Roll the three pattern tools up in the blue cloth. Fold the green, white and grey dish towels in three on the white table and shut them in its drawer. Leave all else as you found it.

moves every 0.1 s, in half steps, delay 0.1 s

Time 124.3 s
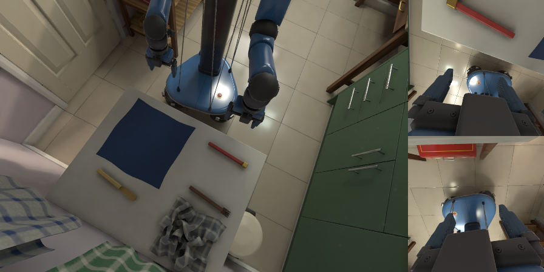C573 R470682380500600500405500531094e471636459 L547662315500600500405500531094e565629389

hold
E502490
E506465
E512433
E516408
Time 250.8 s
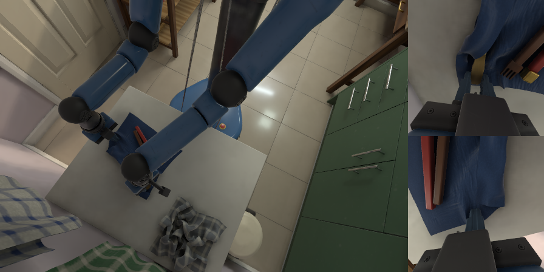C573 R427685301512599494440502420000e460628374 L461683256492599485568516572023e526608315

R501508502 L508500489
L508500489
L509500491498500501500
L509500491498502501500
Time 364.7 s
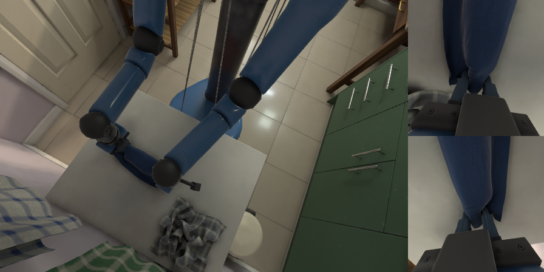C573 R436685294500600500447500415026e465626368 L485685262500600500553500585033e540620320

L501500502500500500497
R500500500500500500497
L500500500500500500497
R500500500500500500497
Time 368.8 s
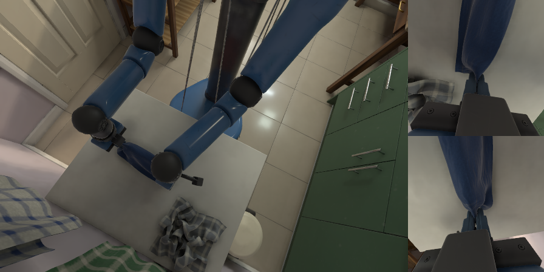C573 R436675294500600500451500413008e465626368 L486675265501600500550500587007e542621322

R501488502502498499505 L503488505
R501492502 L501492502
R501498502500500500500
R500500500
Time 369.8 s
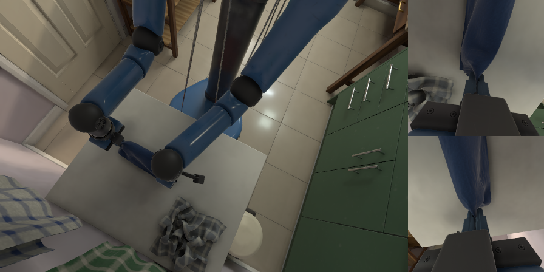C573 R436672295500600500452500412006e465626368 L487672266501600500549500587006e542622323

R488506481500498500500 L491506482500498500500
R486508476498498501500 L487508479498498501500
R484508472496498502500 L487510478499498503500
R484510472 L487512478497496504500
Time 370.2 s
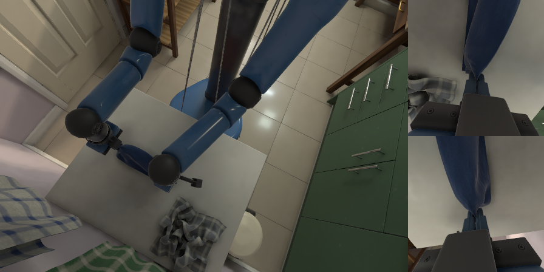C573 R433673291500600500453500412006e463624364 L485674262500600500547500588006e540620320

R485512474496498502500 L486512476
R486516476495498503500 L487514478495498503500
R483516475495498503500 L487514478
R483516475495500503500 L485514479495500503500
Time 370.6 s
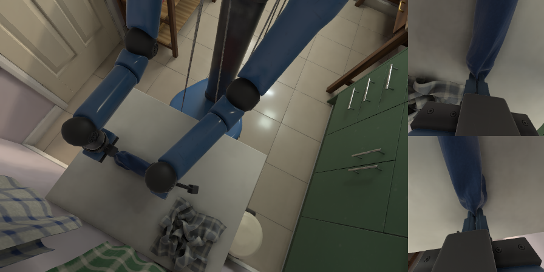C573 R430677285499600498454497411006e461621360 L482677257498600498546503589006e537617317

R483514475493500504500 L485514479493500504500
R481514476493498504500 L485514479493498504500
R480512474488498506500 L483512475488498506500
R479510472482500509500 L480510474482500509500
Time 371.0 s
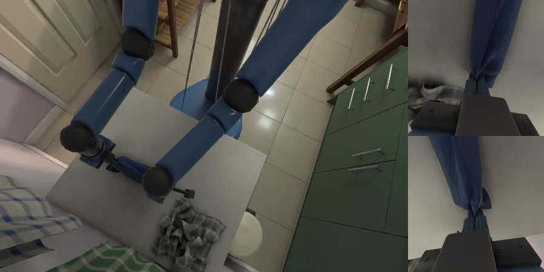C573 R426680279497600493455492411006e459619357 L478680252496600493545507589006e535614314

R479510472480500510500 L478508475482500509500
R478506473482500509500 L480508474482500509500
R482506478486500507500 L484506477484500508500
R487504484489500505500 L488506486489500505500
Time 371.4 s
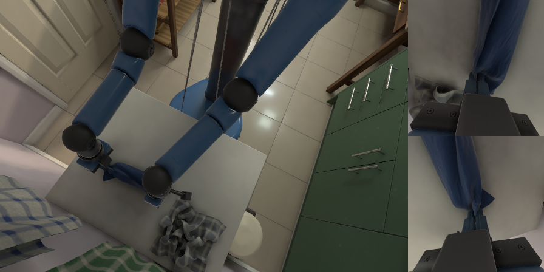C573 R421682273490597480456478413006e459619358 L474682246490598481544522587006e535614315

R494502492 L494504492494500501500
R498500496499500503500
hold
R500500500
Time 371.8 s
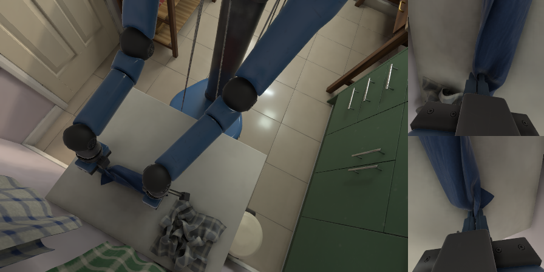C573 R420683271487596476457473414006e459619358 L472683244488596475543528586006e534614315

hold
R499502498498500501500
R495500494496500502500 L495500494495500503500
R488500486495500503500 L487500484489500505500
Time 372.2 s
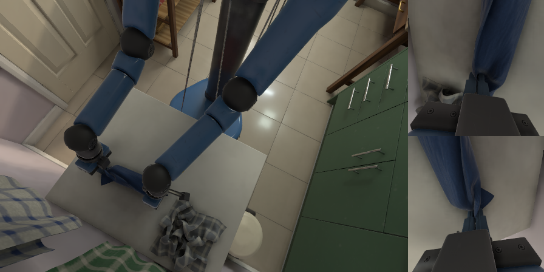C573 R419683270487596475457471414006e459619358 L472683244488596475543528586006e534614315

R481500476489500505500 L481500476484500508500
R477500467486500507500 L475500468479500511500
R474500466486500507500 L474500466477500512500
R474500466485500505500 L476500465477502512500
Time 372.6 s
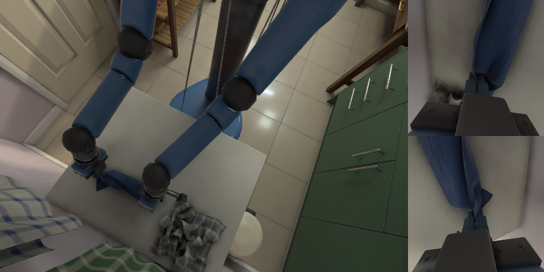C573 R416683265484593468458464417007e458618356 L468683239482592465541540582006e534614316

R474500466485502505500 L476500465479502511500
R474498466486502507500 L476500465479500511500
R476498465485500510500 L475500463479498511500
R476498465485500510500 L478500464479500511500
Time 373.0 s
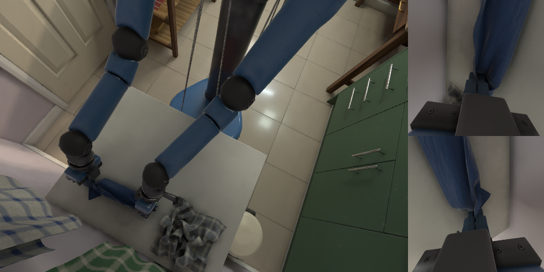C573 R410683258479589459459454421007e455615353 L463682232474583450538556574006e533613315

R476498465484500508500 L478500466479500511500
R476498465484500508500 L478498466479500511500
R480498474487500506500 L482498473482500509500
R486496480491500505500 L487500482488500506500
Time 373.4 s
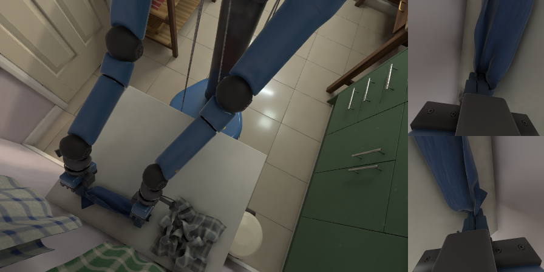C573 R405682250474582448463442427006e453611350 L457682224468571438532570564006e529608312

R493500490495500503500
L499500498
hold
hold
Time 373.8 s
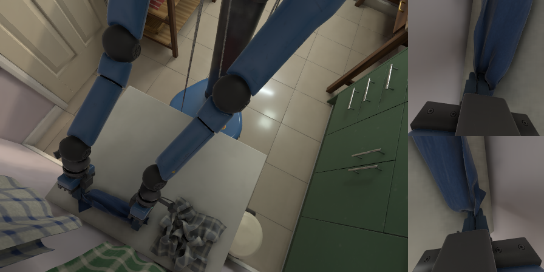C573 R403682248472579445464438430006e452609348 L455682222466567434530574560006e526604309

hold
R500500500
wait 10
R499498498500500500510 L502500499500500500510
R498498496500500500507 L501498497500500500507
R498498496 L501496497
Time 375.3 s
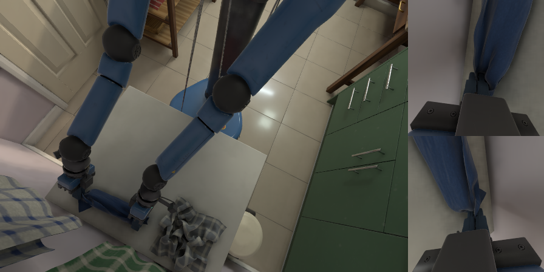C573 R403682248472579445464438430006e452609348 L456682222466567434530575559006e526604309

R498496496500500500514 L501496497499498498514
R498496496 L504500498
R498496496 L501496497
hold
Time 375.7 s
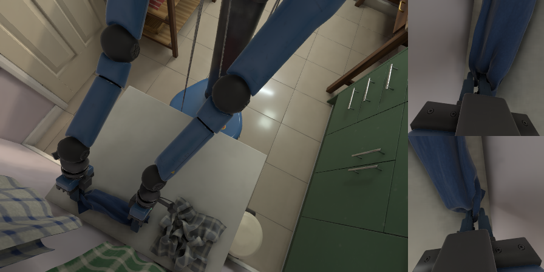C573 R402681247472579445464438430013e451608347 L456681221467567433530574560013e526604309

hold
hold
hold
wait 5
R499494503 L503494501
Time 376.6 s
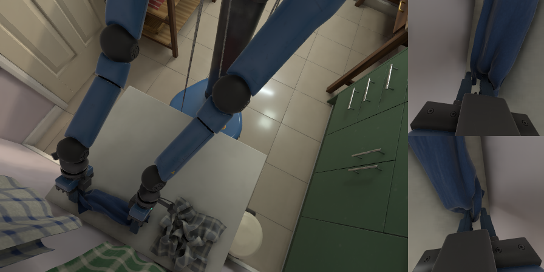C573 R402681246472579445464438430020e451608347 L456681221467567433530574560020e526604309

R497486508 L508488503
R495480512500498500500 L513482504
R492476515 L515476504
R493474517 L518474504501502502500
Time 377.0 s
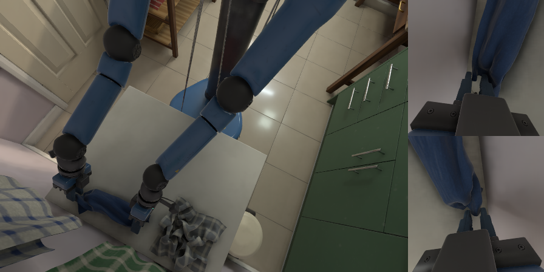C573 R401678248473579445465438430020e452610349 L458678221467567433530574560020e530609312

R492474520500500500505 L521474505501502502505
R491466531498500501500 L538462510500500500500
R491456545495500503511 L555446515498500501511
R491452554491500505500 L564440519
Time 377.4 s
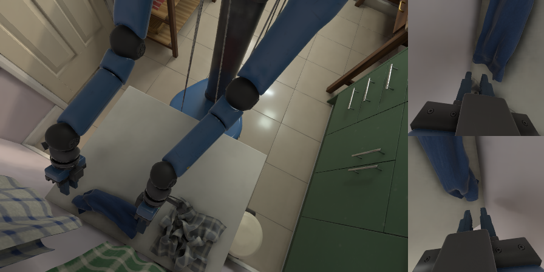C573 R400671254472578444465437430021e453616356 L465670223466567434530574560020e538618318

R490450556491500505509 L568438519496498502517
R490452556493500504500 L568438519
R488454555493500504500 L567440518497500499503
R491464545493500504500 L554452513497500499500
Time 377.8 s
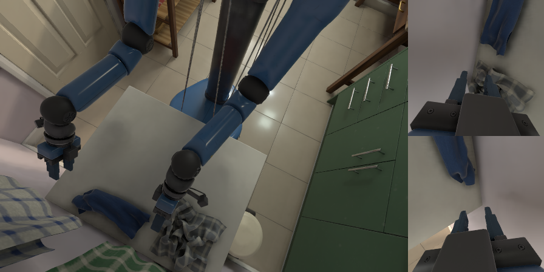C573 R397660267470573439467432435037e457625369 L479656228465565433529576558041e550627327

R494474532 L538466510498500501500
R496486515498500501500 L521480505
R497496504498500501503
hold
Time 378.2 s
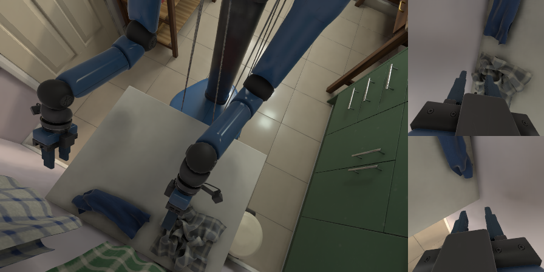C573 R396655273469571437468430436037e459628375 L487650230465565432529576558040e555630331

R500500500
hold
hold
hold
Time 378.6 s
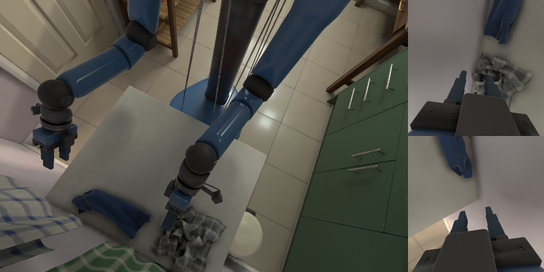C573 R396655273469571437468429437040e459628375 L487650230465565432529576558040e555630331

R511508486502496495494 L481510498504504503495
R525518470503492487484 L461522497510508506485
R537526452502488481500 L438536498517512507500
R546534441502486477475 L420544498521518510475
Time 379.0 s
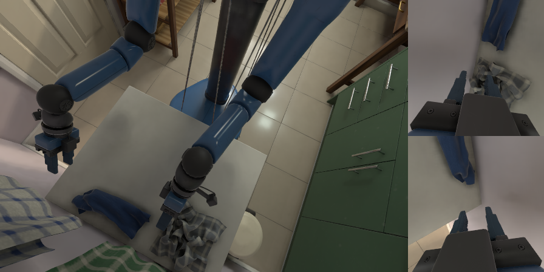C573 R400658268476573436466432435032e458627373 L481653229460567437529574560040e553628329

R553536435503484474500 L415548500523520511500
R553536437504482473493 L417546499524520512477
R550534439503482474500 L417544499522518513500
R549530442502484477494 L420542500522518512494
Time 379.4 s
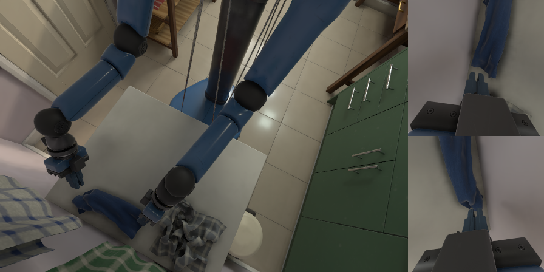C573 R411666254499577437463441429006e453620362 L462664229447572456533565568006e545621319

R541526452504486480500 L434534502518516509500
R529518465501490484500 L452524502513512507500
R518508482500494491500 L474512502506506504500
L492502502503502501500
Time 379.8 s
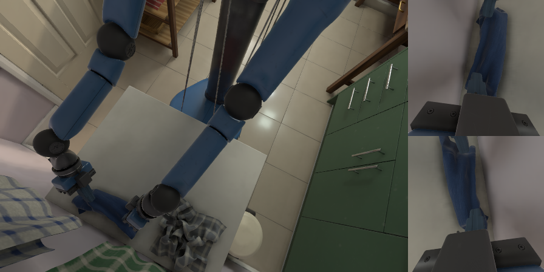C573 R419671244515577438461447425000e448609350 L449671229439573470536559572000e535608307

hold
L503498501
hold
hold
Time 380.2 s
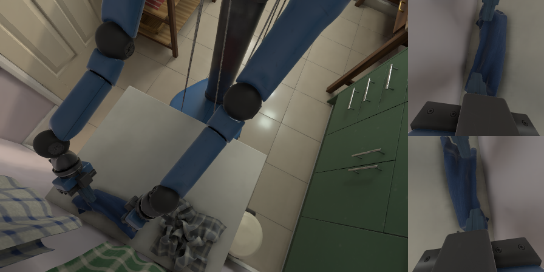C573 R420671244516577438462447424000e448608349 L449671229438573471536559572000e533606306

R497504499501504506500 L496504502495496498500
R493506499500510513500 L492504502487490496500
R490506498497514521500 L486506503479486493500
R488508499497518526500 L481506503474482493500
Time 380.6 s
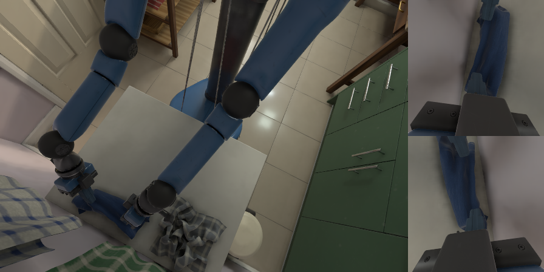C573 R418672244507578438462445426000e450609349 L447672229442573463534563570000e533608308

R488510499498520528500 L481510503473480491500
R486508498498518528500 L480508501473482491500
R487506497498514523500 L485504501479486493500
R493504499498510519500 L489504501484488495500
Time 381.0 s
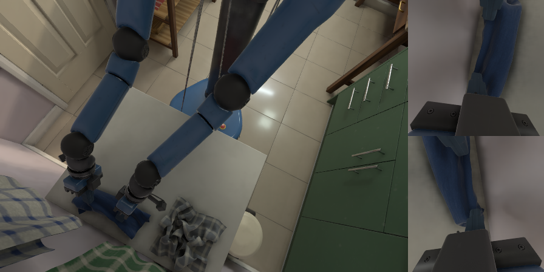C573 R415674243483576437465436432000e456614352 L443674230453567442530574560000e528608313

R498502501498506510500 L494500501490494498500
R500500500
L501500502
hold
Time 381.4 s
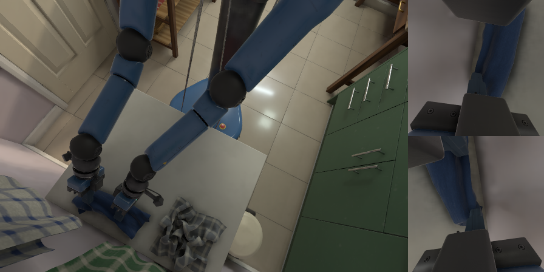C573 R415675243476574437466433434000e458616353 L442675230456564437529577557000e525607314

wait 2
L500502500
L500506500
L502506499
L500504500
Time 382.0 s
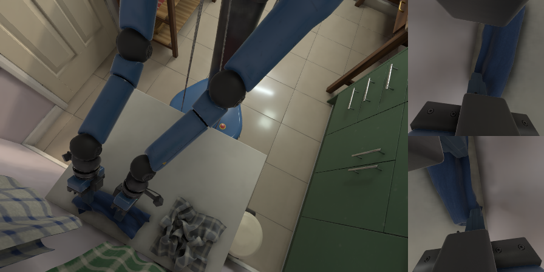C573 R415675243476574437466433434000e458616353 L442675230456564437529577557000e524606314

L500506500
L501506502
L501506502
L500506500
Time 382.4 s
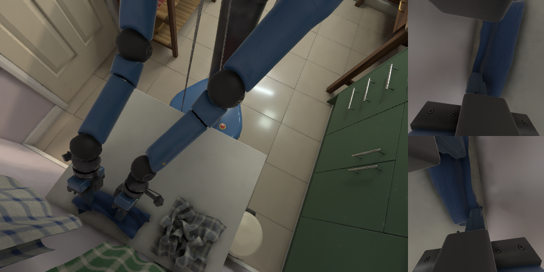C573 R415675243476574437466433434000e458615353 L442677230456564437529577557000e523604313

L500504500
L500506500
L501506502
L501506502
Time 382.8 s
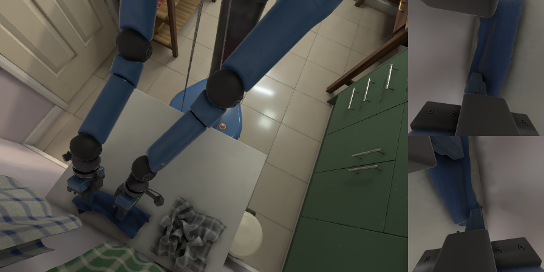C573 R415675243476574437466433434000e458616353 L442678230456564437529577557000e521602312

L501508502e480464483
L501500502e504506504
hold
hold
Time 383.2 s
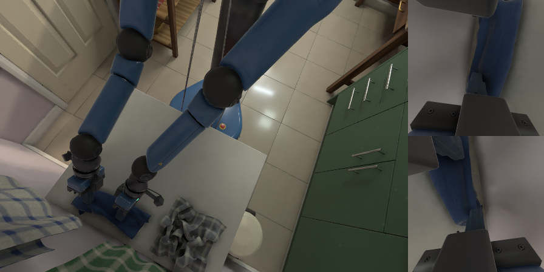C573 R415675243476574437466433434000e458615353 L442678230456563437529577557000e520600311

hold
hold
hold
R500500500
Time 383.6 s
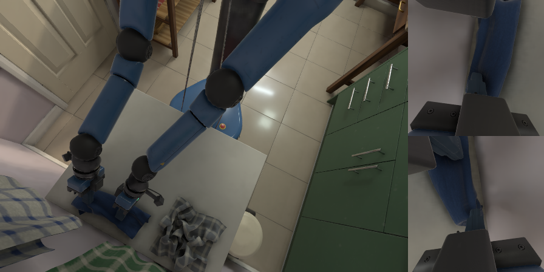C573 R415675243476574437466433434000e458615353 L442678230456564437529577557000e521601312

R500502500 L502500499
R500506500
R500506500
R500506500
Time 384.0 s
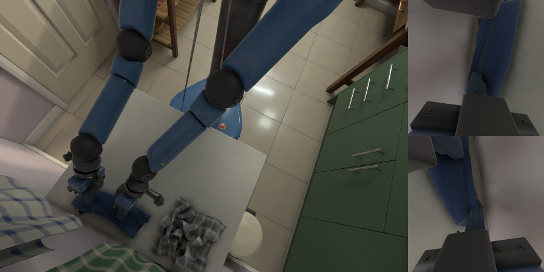C573 R415675243476574437466433434000e458615353 L442678230456564437529577557000e521602312

R500506500
R500506500
R500506500
R501506502
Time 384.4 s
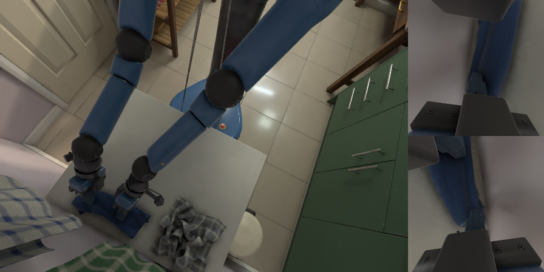C573 R415677243476574437466433434000e458615352 L442678230456564437529577557000e521602312

R501506502
R500506500
R500506500
R500506500
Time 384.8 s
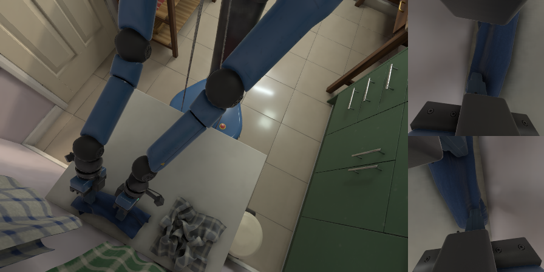C573 R415678243476574437466433434000e458615352 L442678230456564437529577557000e521602312

R500506500
R500506500
R501506502
R501508502
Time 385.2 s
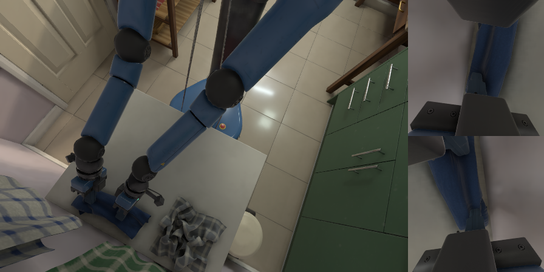C573 R415680243476574437466433434000e458614351 L442678230456564437529577557000e521602312

R500500500
hold
hold
hold
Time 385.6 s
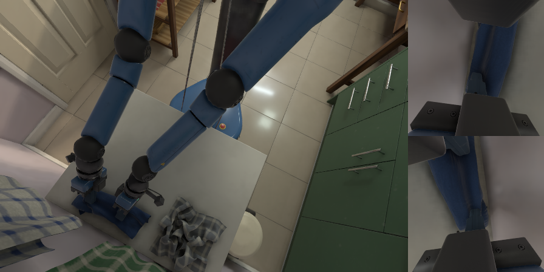C573 R415680243476574437466433434000e458614351 L442678230456564437529577557000e521602312

hold
hold
R501500502
R504500503 L501500502
